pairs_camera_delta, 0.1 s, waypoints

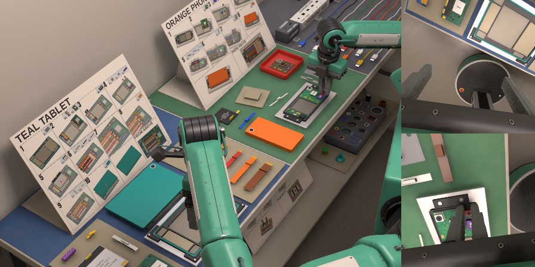R 385 -136 2078, 4 74 67, 81 37 -45, 10. L 6 156 1471, 4 75 66, 34 -63 70, 110. Base. Camera 1318, -4 -75 -66

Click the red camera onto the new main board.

R: position x=+0 y=+0 z=+0 rotation rx=+0.2 ry=-0.4 rz=+0.0 grip=+8 | L: position x=+0 y=+0 z=+0 rotation rx=+0.1 ry=+0.0 rz=+0.0 | base forward=+0 left=+0 turn_left=+0.0
